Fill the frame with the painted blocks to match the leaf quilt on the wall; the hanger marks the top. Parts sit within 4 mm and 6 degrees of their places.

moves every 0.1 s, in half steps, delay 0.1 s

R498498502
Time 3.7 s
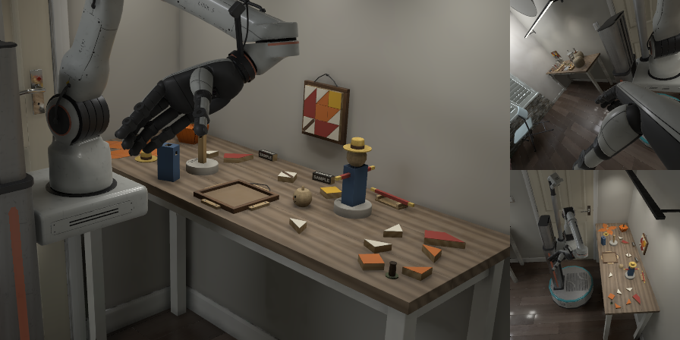C519 R458582539471550418413523544136t521485675i530648677m506649678r482650673l460647646e422521629

B500496500
B500487500
B499475500
B499462500
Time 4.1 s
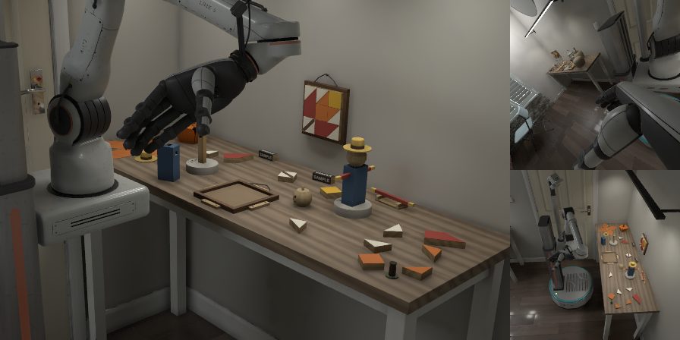C519 R461581536472550418413523544136t521485675i530648677m506649678r482650673l460647646e425521625

B499451500
B499443500
B498440500
B498438500
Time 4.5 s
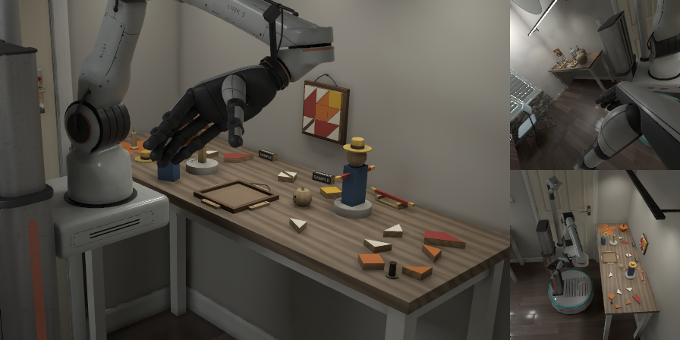C519 R478582518472550418413523544136t521485675i530648677m506649678r482650673l460647646e442521608

R500500500 B499439500
B499442500
B499447500
B499455500
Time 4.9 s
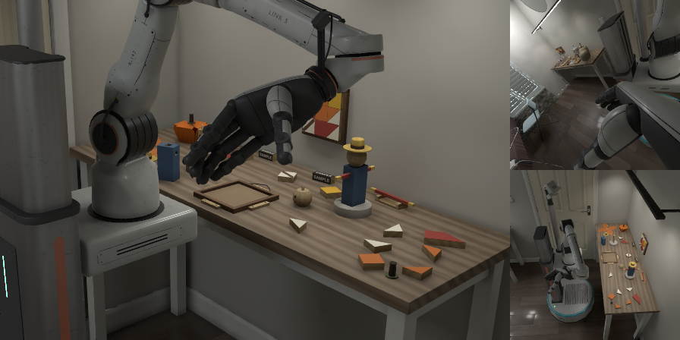C519 R496582499471550418413523544136t521484675i530648677m506649678r482650673l460647646e459521589

B499466499
B499479499
B500491500
hold
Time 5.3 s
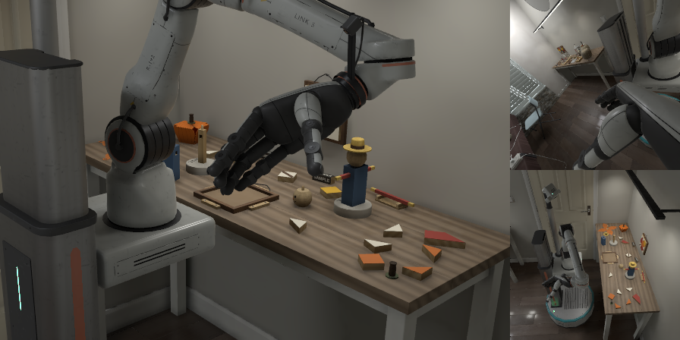C519 R503582491471550418413523545136t521484675i530648677m506649678r482650673l460647646e466521581

hold
hold
hold
hold
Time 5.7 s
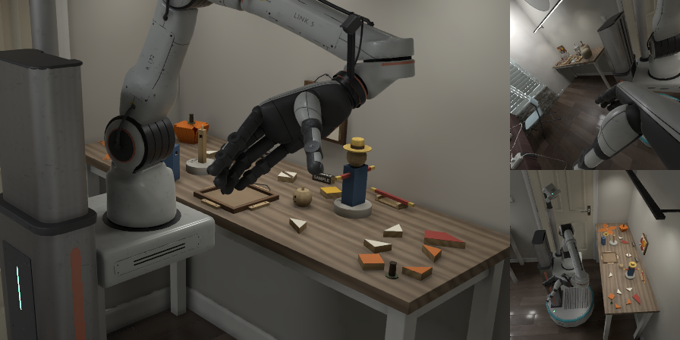C519 R503582491471550418413523544136t521484675i530648677m506649678r482650673l460647646e466521581

hold
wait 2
Ri501500500r500491501l500499501
Ri502500500m502500500r500454496l502475509
Ri503500500m503500500r502414462l507431500
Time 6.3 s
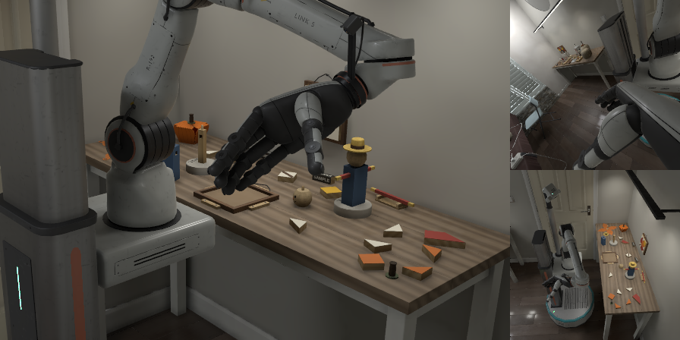C519 R503582491471550418413523544136t521485675i531648677m506649678r482635674l461641649e466521581

Rr503423433l510412463
Rr503458429l507438436
Ri501500500r502491458l503478441
Rl500499471
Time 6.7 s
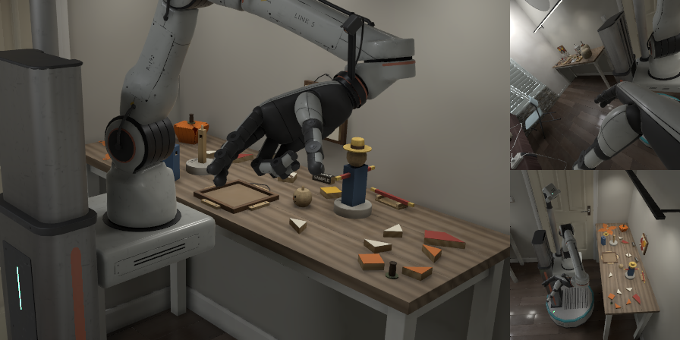C519 R503582491471550418413523544136t521484675i533648677m509649678r486558598l469554595e466521581

Rr500500497l501500495
R504496504500498500500t500505501i500492501m500495500r500500498l501500497
R519490511502492498500t500510501i500487501m500489500
R535482520504484496500t500512501i500486500m500488500l500501497
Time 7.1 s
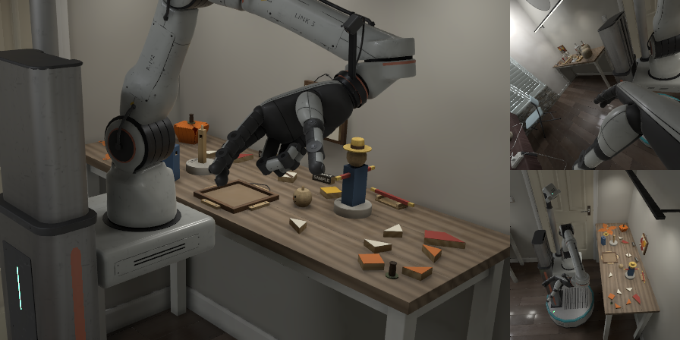C519 R505581492474551418412523542131t521489676i533640678m508644678r486557594l470555586e466521582

R550474529506478496500t500513500i500489500m500488500
R562468537506474496500t500512500i500488500m500488500
R573464544508468494500t500513500i500487500m500488500
R579462554508464494500t500513500i500488500m501488500
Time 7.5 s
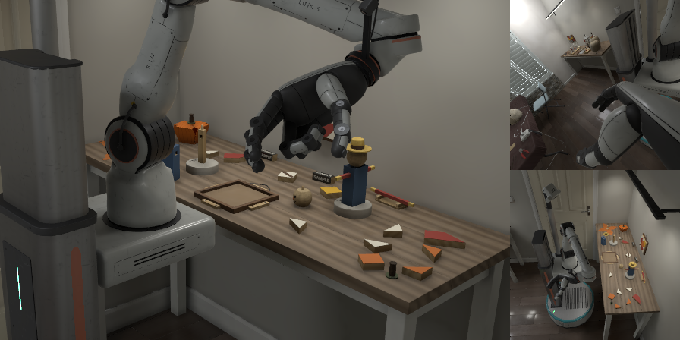C519 R519575499492555417407525526100t522505676i533624678m508628678r486557594l470555585e464519587

R581462559508462496500t500512500i500495500m501488500
R582464563508460498500t500504500i500495500m500495500
R580466568508458498500t500503500m500495500
R576468574508458498500i500499500m500499500
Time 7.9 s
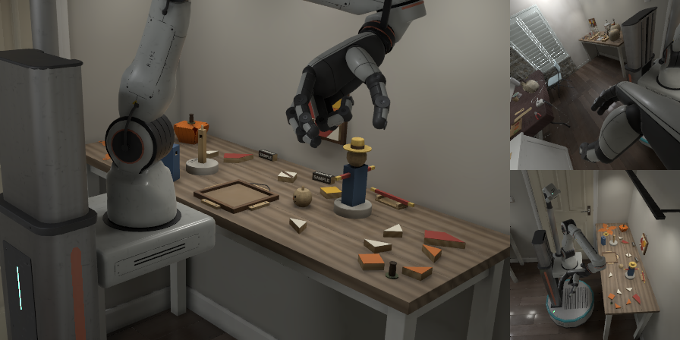C519 R538568513516560422403526500081t522515677i533616678m509618678r486557594l470555585e462518592

R575470578508458500500t500505500i500498500m500497500r500500498l501500498
R571472580508460502500t500502500i500499500r499500500l501500500
R569474584506460502500t500503500i500497500m500498500r500500499l500500499
R565478586506458502500t499500500i501500500r500500501l500500501
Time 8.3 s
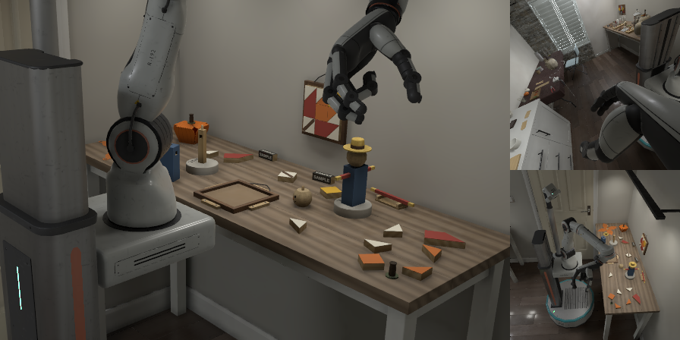C519 R555562532537565434407525472076t522518677i533614678m509616678r486557593l470555584e460517596

R561480589506458502500i500501500
R557484593504460504500t500499500i500501500
R555486595504460504500
R552488597504460504500
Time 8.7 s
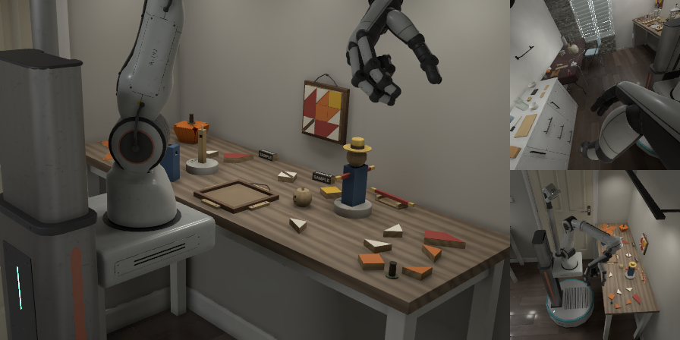C519 R569559552553568450419524447076t521518677i534615678m509615678r486557594l470555585e459517599

R548490601504460506500
R544494602502460506500
R542496604502460506500
R536498604502460508500
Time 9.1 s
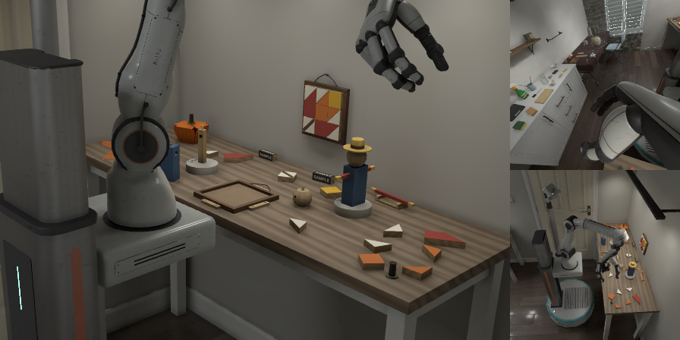C519 R580557576561572467436521426076t521518677i534615678m509615678r486557594l470555585e460517603

R532502608500460508500
R528504609500462508500
R524508611500462508500
R520510609498462508500
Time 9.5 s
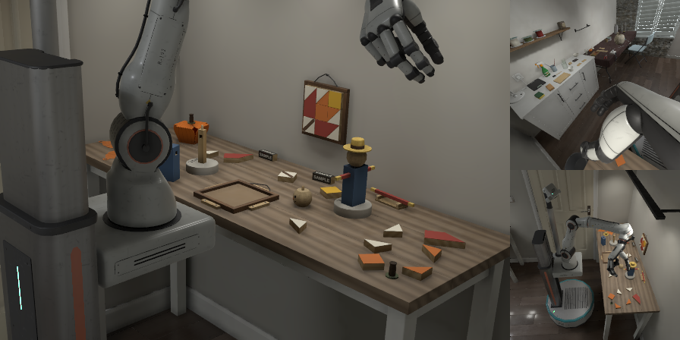C519 R586559601563576485458517411076t521518677i534615678m509615678r486557594l470555585e461518607

R516512611498462508500
R512516611498464508500
R508518610499464510500
R504520610497464510500
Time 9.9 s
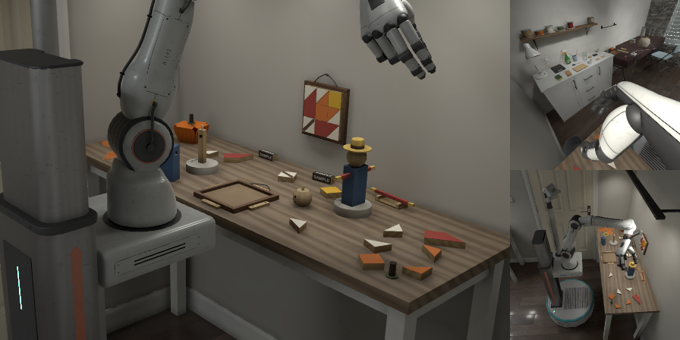C519 R589562626559581499482512402076t521518677i534615678m509615678r486557594l470555585e463519612

R498522612497464510500
R494526612497464510500
R490528609496464508500
R486532609496466508500
